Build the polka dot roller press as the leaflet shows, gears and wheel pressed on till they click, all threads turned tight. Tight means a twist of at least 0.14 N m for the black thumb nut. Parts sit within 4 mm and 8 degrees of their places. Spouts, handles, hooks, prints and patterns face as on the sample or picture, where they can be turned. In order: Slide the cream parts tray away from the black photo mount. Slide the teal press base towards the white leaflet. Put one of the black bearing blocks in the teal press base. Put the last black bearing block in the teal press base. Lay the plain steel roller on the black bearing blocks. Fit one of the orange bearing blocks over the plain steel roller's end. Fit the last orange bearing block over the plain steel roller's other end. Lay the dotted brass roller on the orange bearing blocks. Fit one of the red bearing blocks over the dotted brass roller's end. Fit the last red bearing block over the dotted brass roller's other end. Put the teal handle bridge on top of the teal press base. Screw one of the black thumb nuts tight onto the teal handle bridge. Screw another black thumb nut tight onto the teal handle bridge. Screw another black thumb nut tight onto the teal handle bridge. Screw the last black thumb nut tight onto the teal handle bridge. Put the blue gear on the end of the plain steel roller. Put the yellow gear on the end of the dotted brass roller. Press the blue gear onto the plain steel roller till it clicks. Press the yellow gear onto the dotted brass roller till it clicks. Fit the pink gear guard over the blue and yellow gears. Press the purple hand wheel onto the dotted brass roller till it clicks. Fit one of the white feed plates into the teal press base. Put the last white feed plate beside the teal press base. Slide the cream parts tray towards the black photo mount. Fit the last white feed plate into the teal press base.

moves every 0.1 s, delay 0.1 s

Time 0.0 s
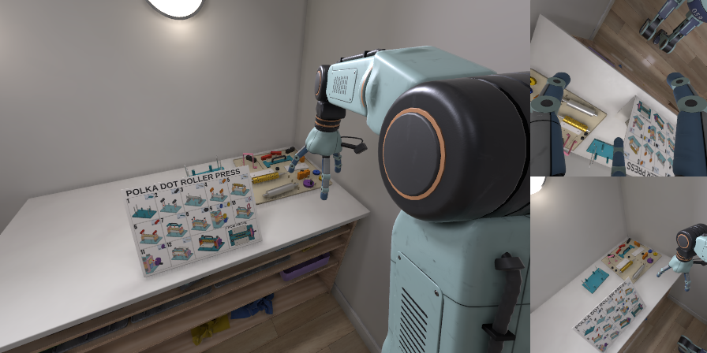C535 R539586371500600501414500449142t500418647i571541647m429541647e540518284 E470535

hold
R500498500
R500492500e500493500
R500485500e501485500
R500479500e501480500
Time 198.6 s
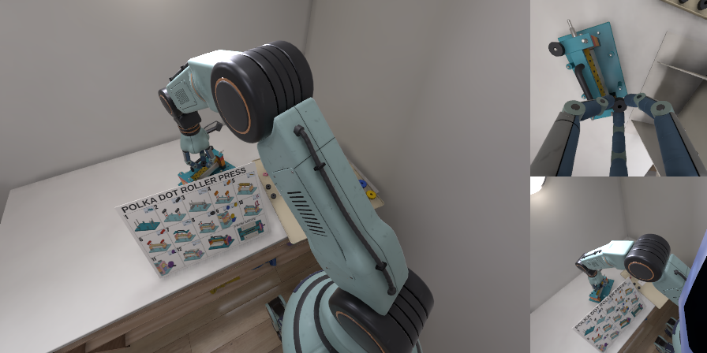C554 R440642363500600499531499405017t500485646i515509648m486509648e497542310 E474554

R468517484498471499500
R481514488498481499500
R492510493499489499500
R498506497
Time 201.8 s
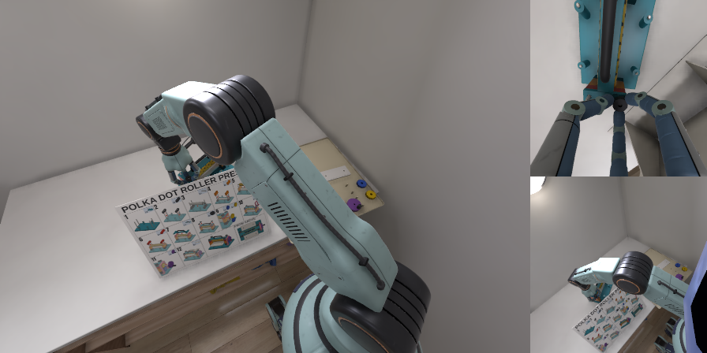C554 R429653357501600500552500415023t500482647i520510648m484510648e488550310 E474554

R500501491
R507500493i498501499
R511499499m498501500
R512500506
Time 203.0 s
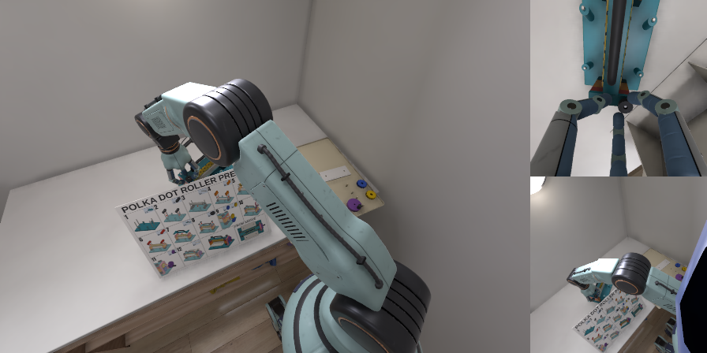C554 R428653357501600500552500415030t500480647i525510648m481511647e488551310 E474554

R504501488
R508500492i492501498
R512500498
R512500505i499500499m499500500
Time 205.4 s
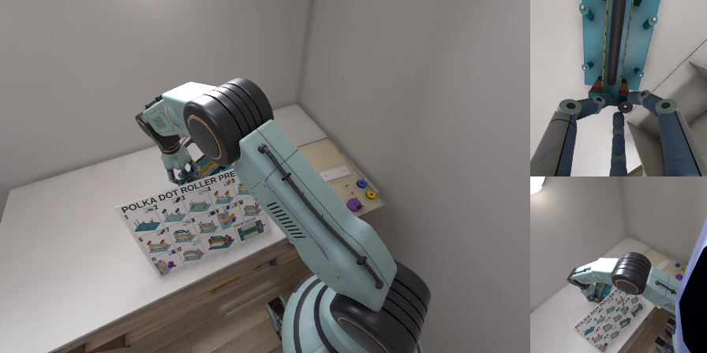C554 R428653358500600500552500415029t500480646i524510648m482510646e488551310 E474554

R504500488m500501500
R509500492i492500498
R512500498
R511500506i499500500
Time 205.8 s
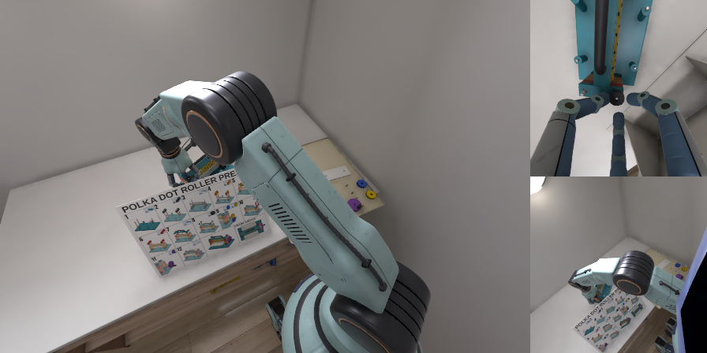C554 R431653355500600500552501415028t500475648i517511646m482511646e490547308 E474554

R509501510t500505499
R503501511t500506499
R496500510t500504499
R490500507t500500499i501500500
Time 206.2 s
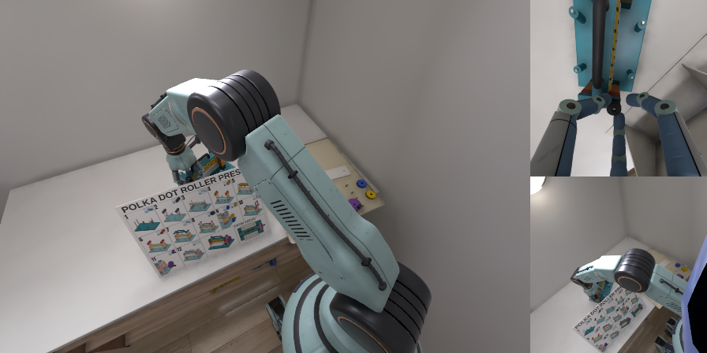C554 R432653359500600500552500415027t500481647i518511647m481514647e490549311 E474554

R488500503t500499500m501496500
R492500496
R497500491m501497500
R502500493
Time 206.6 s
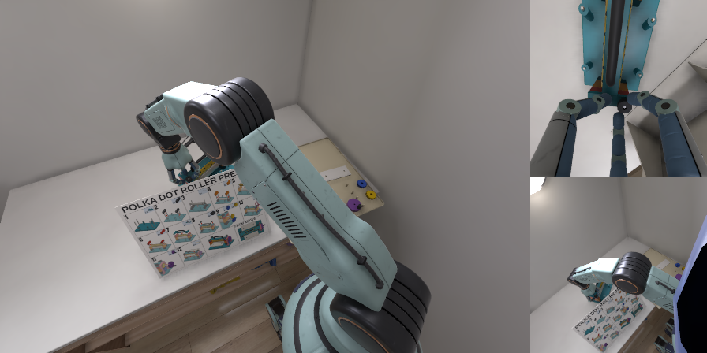C554 R429653358500600500552500415027t500480646i521510647m481510647e489550310 E474554

R505500497i497501500m500501500
Ri496500500m500501500
R502500500i499500500
hold
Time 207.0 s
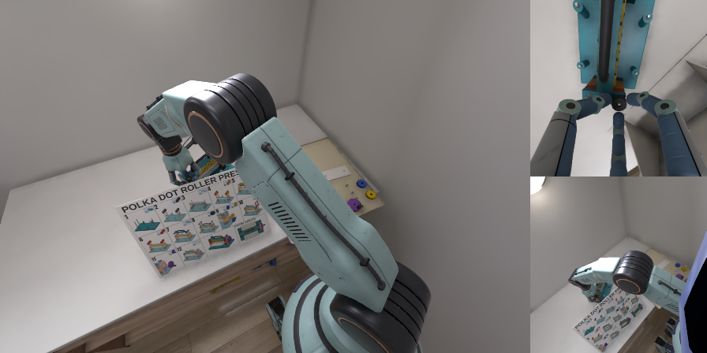C554 R430653357500600500552500415026t500480646i518511647m482511647e490549310 E474554

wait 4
R497499500
R494499499
R496500495m500499500
R501501491i498499499
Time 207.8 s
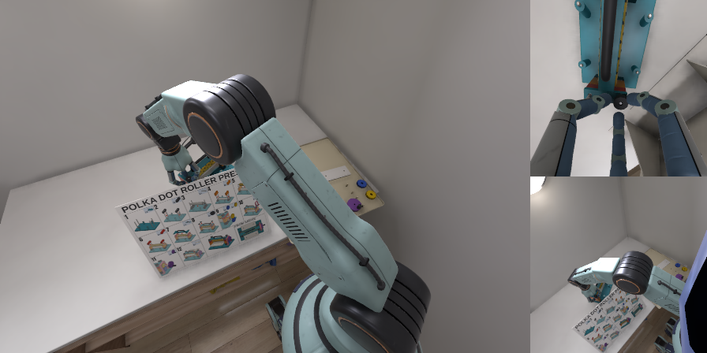C554 R429653357500600500552500415027t500479647i520512647m482511647e489549309 E474554

R507500493i497499499
R511500499
R511500505
R509501509
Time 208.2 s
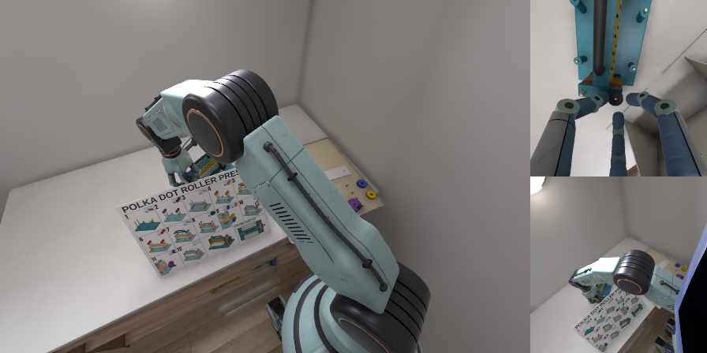C554 R432653356500600500552500415029t500475648i518510647m481510647e491546309 E474554

R503501511t500506498
R496500511t500505498
R490500507t500501499
R488500502t500499500
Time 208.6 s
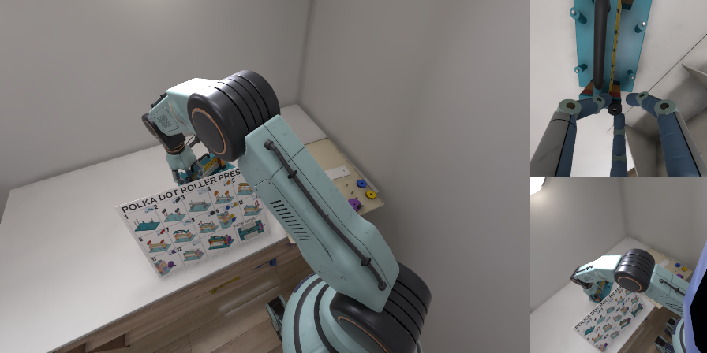C554 R431653360500600500552500415027t500481646i518510647m480514648e490549311 E474554

R489501496m503496498
R493500491t500499501
R499500488m501500500
R504500487i494501499
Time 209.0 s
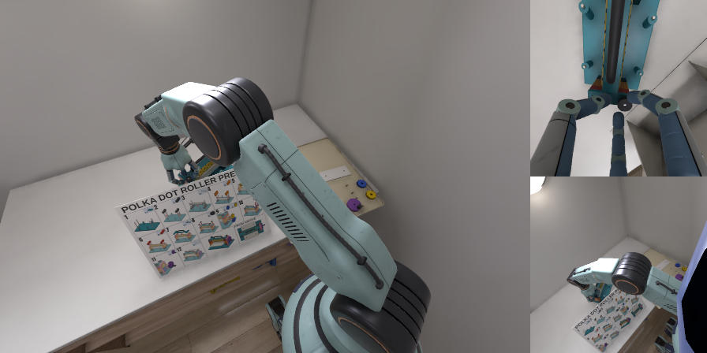C554 R428653357500600500552500415028t500479647i524509648m482510646e488550309 E474554

R508500492i493501498
R511500498i494501499
R512500505i499500500
R510501510t500505498
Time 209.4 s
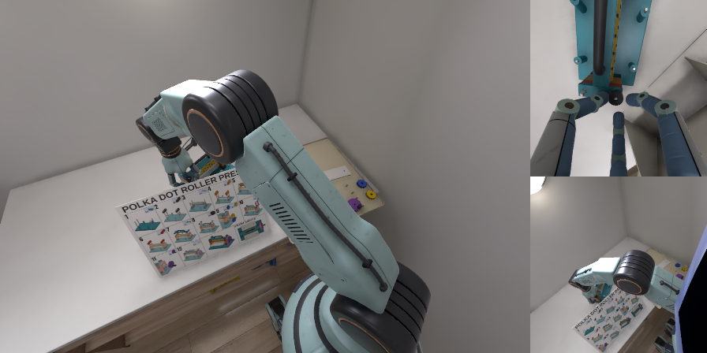C554 R431653355500600500552501415028t500474648i517511646m482511647e491546309 E474554

R503501511t500507498
R496500511t500505498i501500500
R490500507t500501500
R487500502t500499500
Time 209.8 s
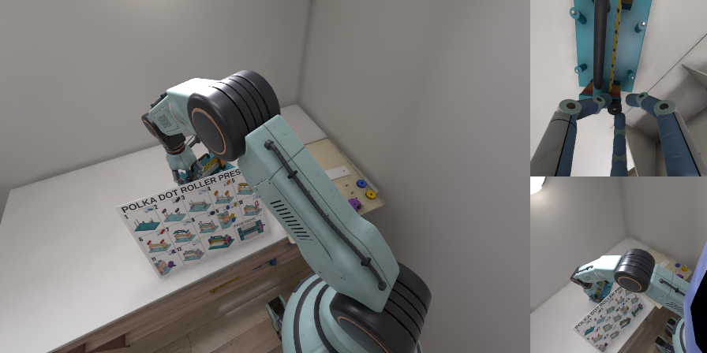C554 R431653360500600500552500415027t500481646i517511646m480515648e490549311 E474554

R489501496m502494498
R493500491
R499500488m500499499
R504500487i494500499m500501500
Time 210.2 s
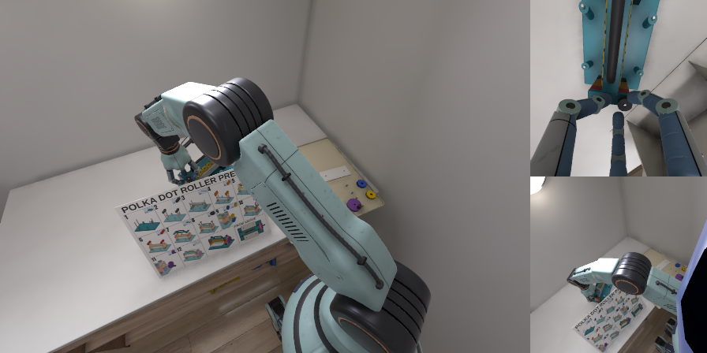C554 R428653357500600500552500415028t500480646i524510648m482509646e488550309 E474554

R508500492i492500498
R512500499i495500499
R512500506i499500500
R510501509i501500500
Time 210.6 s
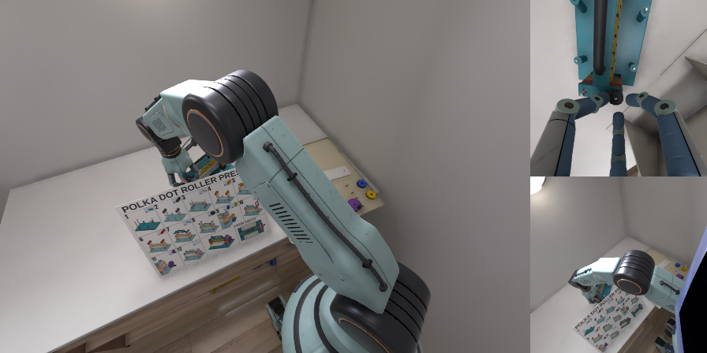C554 R431653356500600500552501415028t500475648i517511646m482510646e491546309 E474554

R503501511t500506498
R496500510t500505499i501500500
R490500507t500501500
R487501503
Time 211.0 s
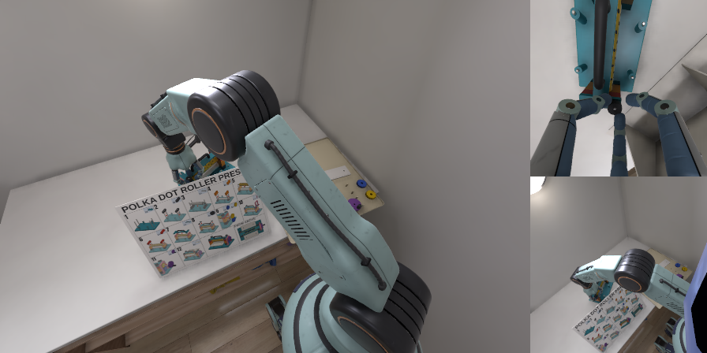C554 R431653360500600500552500415027t500481646i518511646m481515647e490549311 E474554

R489501496t500498500m502494499
R493500490
R499499488t500499500m501499500
R504500488i494501499m500501500
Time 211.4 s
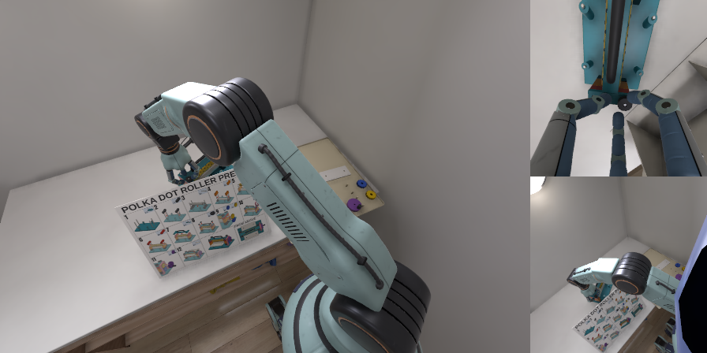C554 R428653357500600500552500415028t500479646i524510648m482509646e488549309 E474554

R508501492i493501498
R512500498i495500499
R512500506i499499500
R510501510t500505499
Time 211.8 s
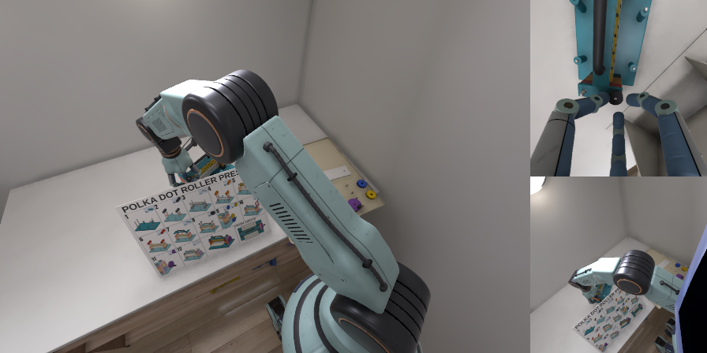C554 R432653356500600500552500415028t500474648i517511646m482510646e491546309 E474554

R503501511t500507498i501500500
R495500510i501500500
R491500505t500501500
R491500499t500499501m500496500
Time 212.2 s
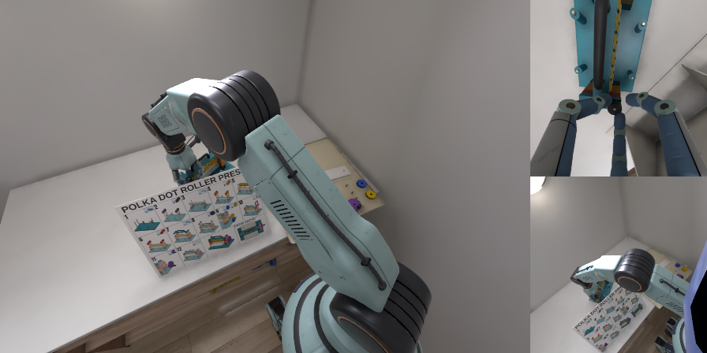C554 R431653359500600500552500415026t500481646i518510646m482515647e490549311 E474554

R495501495m501495499
R500500494t500499500m501495499
R502500496m500499500
hold
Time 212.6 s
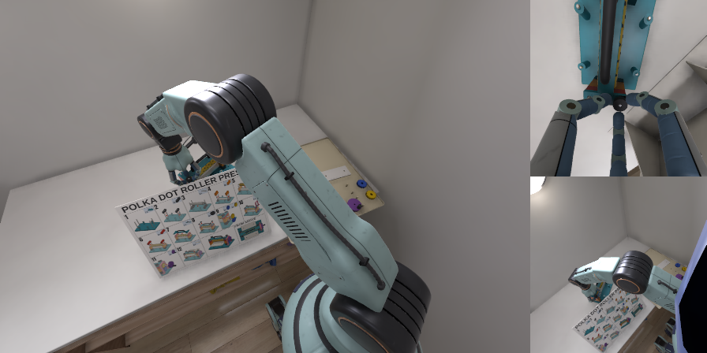C554 R430653358500600500552500415025t500479647i518510646m482510646e490548310 E474554

hold
hold
Rt500505500i496498500m505498500
R500501499
Rt500505500i496498500m505498500
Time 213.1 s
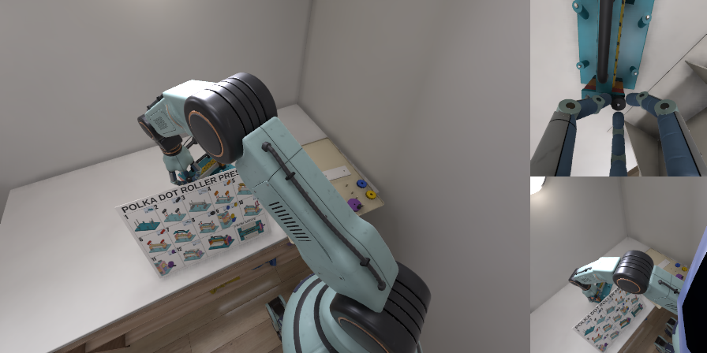C554 R430653357500600500552500415021t500482647i517509647m484509647e490548310 E474554

Rt500499500i498499500m505497500
Rt500504498i496498498m504497498
Rt500511495i488493493m512493493
Rt500517491i481489488m518489487
R500501500500504500500t500519490i479488487m520488486
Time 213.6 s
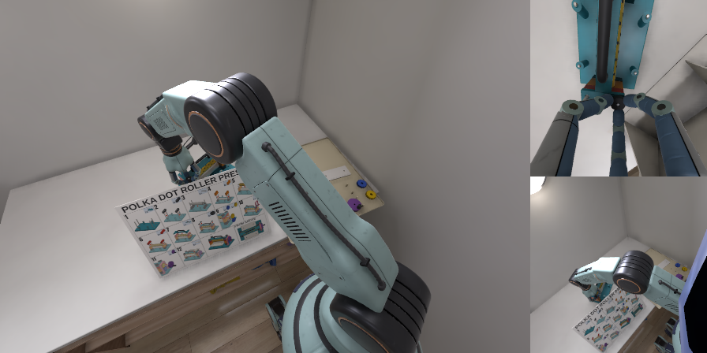C554 R430653357500600500552500414015t500483646i514508646m488508646e490548310 E474554

R500501500500522500500t500518491i480488488m519488487
R501500500500541500500m518488488
R501500500500549500500
R501500500500550499500
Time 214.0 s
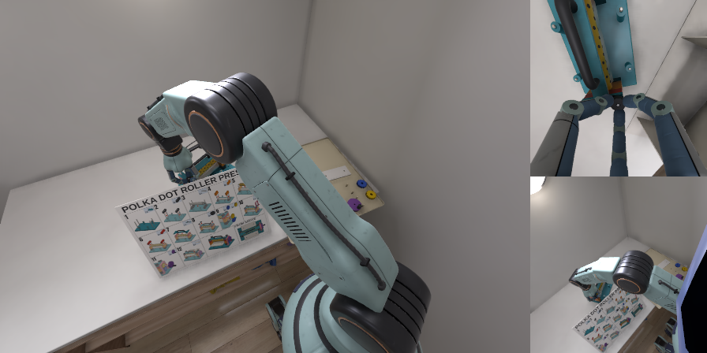C554 R430653357500600500503500400015t500483646i513508646m489508646e490548310 E474554

R501500501500551499500
R501500500500551500500i481489488m518486487
R502500500500551500500
R502500500500551500500
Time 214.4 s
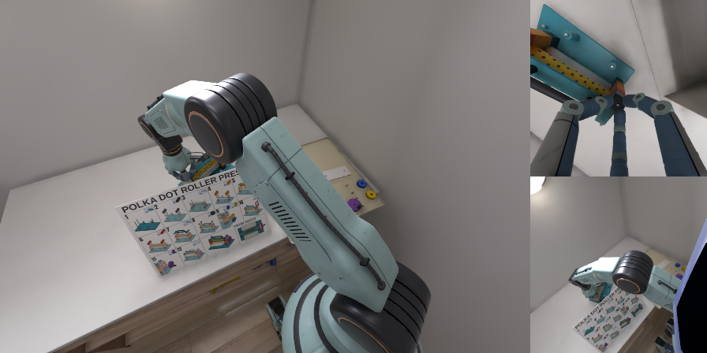C554 R430653358500600500433500426015t500483646i514507646m489509646e490549310 E474554

R502500500500552500500
R503500499500552499500m516484487
R503500499500551499500
R502501498500548500500m515481487
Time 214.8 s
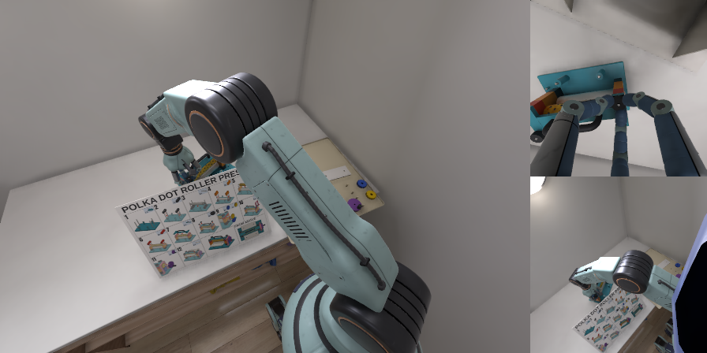C554 R430653358500600500400500494015t500484646i516506646m490510646e490549310 E474554

R502501497500530500500i477492487m514481487
Ri475494487m513480488
hold
Ri474495487m512478488
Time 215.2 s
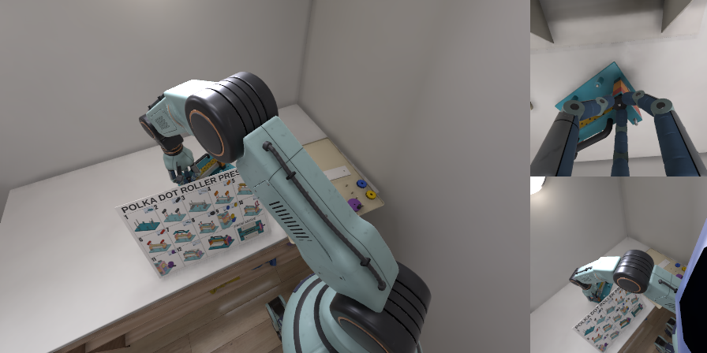C554 R431653358499600500402499520015t500484646i517504646m491511645e490548310 E474554

R501501498499503500500
R501501498499517500500t501516492i474496487m512477487
R501501498500532500500
R501501499500538499500t501516492i475498488m512475487
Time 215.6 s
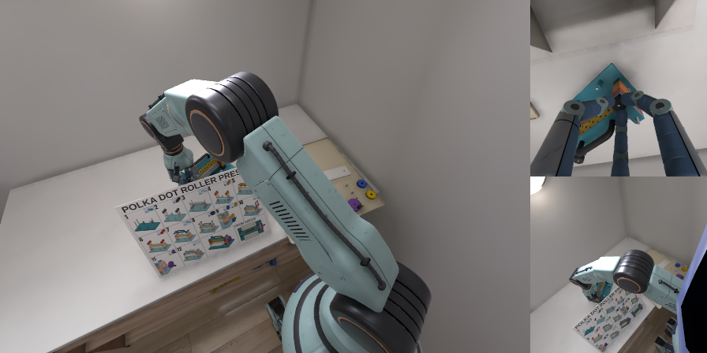C554 R430653358499600500410499543014t500485646i515503645m490512646e490548310 E474554

R501502499500539499500t501515492i476500488m511474486
R500503499500540500500t501511495i480505492m508478490
R501504500500538500500t500506497i487498494m511488492
R501505500500524499500i487497493m512487491
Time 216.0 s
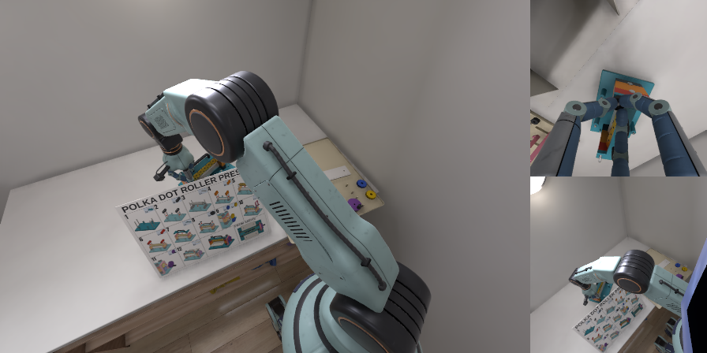C554 R430652358499600500451499587009t500489644i513502644m492511645e490548310 E474554

R501505499t500508496i485496492m512487491
R501505499t500509495i484496491m513486490
Ri483496491
Rt500510495i482495490m514485489
Rt500511494i481494489m515484488
R501505499500503500500t500512493i480494488m516484487
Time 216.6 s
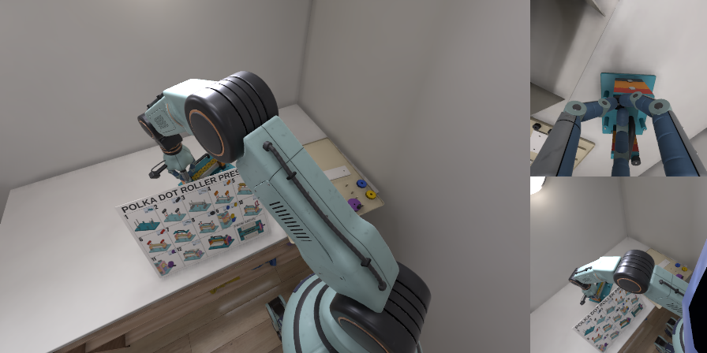C554 R430652358499600501454499589009t500489644i513502644m492512645e490548310 E474554

R501505499500517500500i479493487m517483486
R501505499499531499500t500513492i478493486m518482485
R501505499499537499500
R501505499500539499500
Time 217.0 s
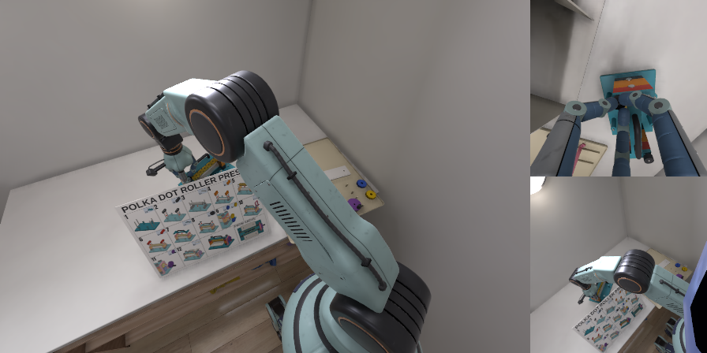C554 R430652358499600500484500599010t500490643i515499644m495514644e490548310 E474554

R500504499501540499500
R499504500501537500500
R499504501500524500500
hold
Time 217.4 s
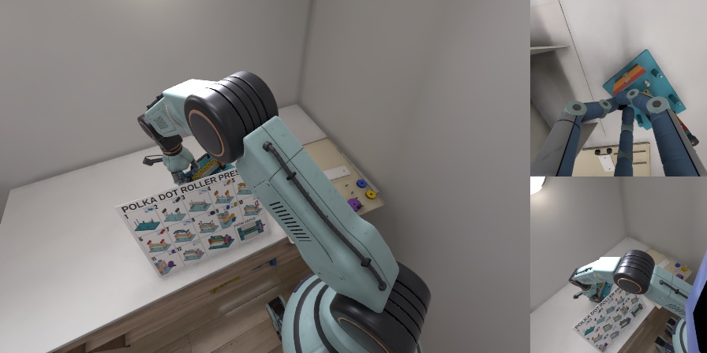C554 R430653357500600500540500592011t500492642i514495643m501517642e490548310 E474554

hold
hold
Rt500509496i481497489m510482489
Rt500500501i490502496m501487495
Rt500490504i502509502m488495502
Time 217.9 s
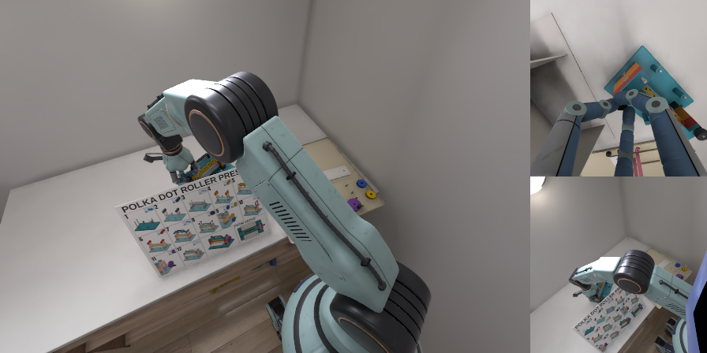C554 R430652357500600500541500591011t500491642i514494642m502517642e490548310 E474554

Rt500486504i508513504m482499504
Rt500484505i509515505m480499505
Rt500484505i508513503m484501503
Rt500495502i502510502m493497502
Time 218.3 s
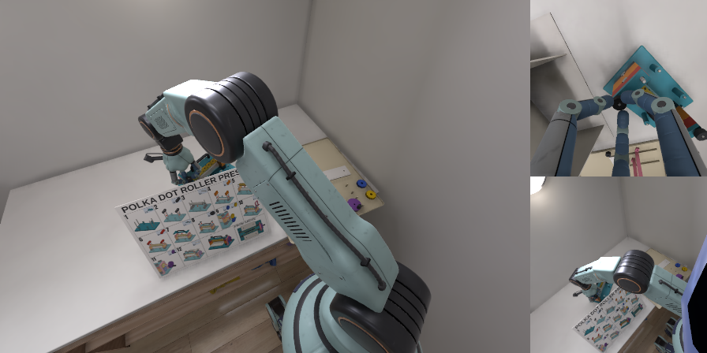C554 R430653357500600500541500591028t500477646i521507646m484515646e490548310 E474554

Rt500501500i498504500m498497500
R500498500500490500500m501497500
R500497500500473500500t500503499i498498499
R500497500500461500500m501499500
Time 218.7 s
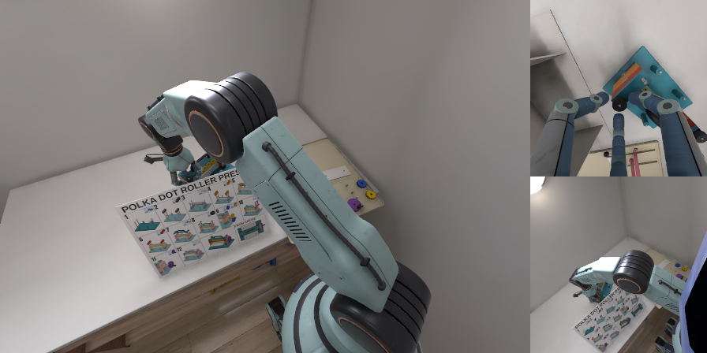C554 R430653357500600500523500597031t500477647i520512647m480512647e490548310 E474554

R500498500500457500500t500501500i499499500
R500500500500458500500
R500503500500458500500
R500504500499467500500
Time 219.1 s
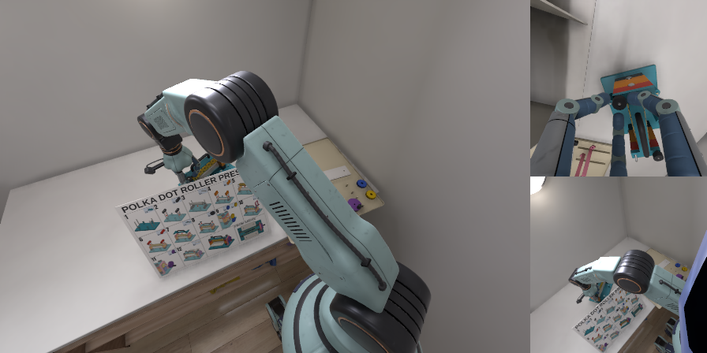C554 R430652357500600501467499595029t500477647i520511647m480511647e490548309 E474554

R500503500499484500500
R500501500
hold
hold
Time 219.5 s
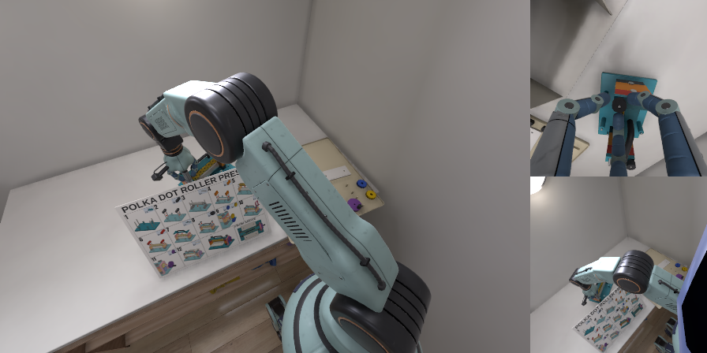C554 R430653357500600500447500585029t500477647i520511647m480511647e490548310 E474554

hold
Rt500505500i495497500m505498500
R501501501
Rt500505500i495497500m505497500
R500501500501504500500t500505500m505497500
R500501499501524500500t500505500i499500500m505497500
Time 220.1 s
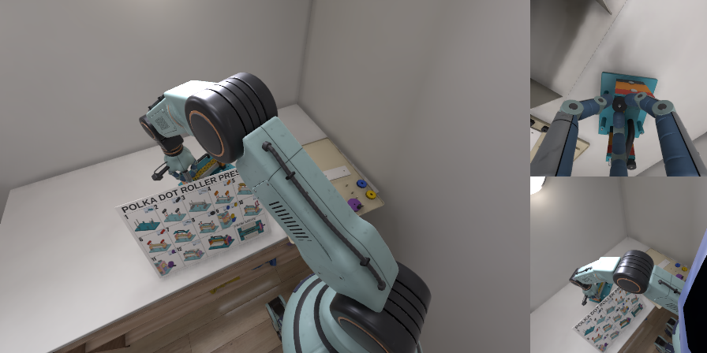C554 R431654358500600500448500586019t500483647i516509647m485509647e490548310 E474554

R500501499500545500500t500504498i494497497m505497497
R500501500500555500500t500510494i483492491m514490491
R500501500500558500500t500516490i474489484m521484484
R500500499500558500500t500513493i476495488m515484489
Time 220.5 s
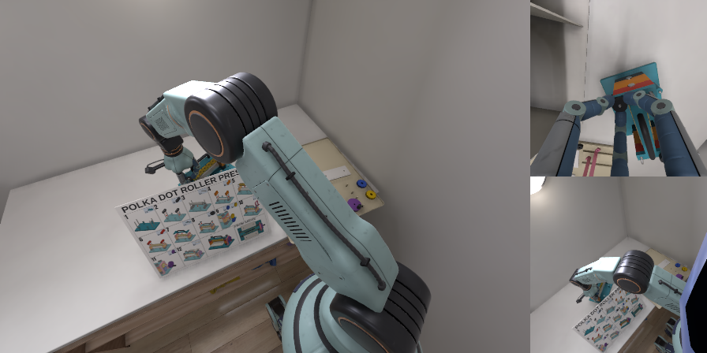C554 R431654357500600500513500599017t500485646i518504647m489512646e490548310 E474554

R499499499500557500500t500515492i473496487m514481488
R499499500500558499500t500517491i469498484m513478487
R500499500500558499500t500518490i468500483m514474485
R500499500501557500500t501518490i469505485m512471484
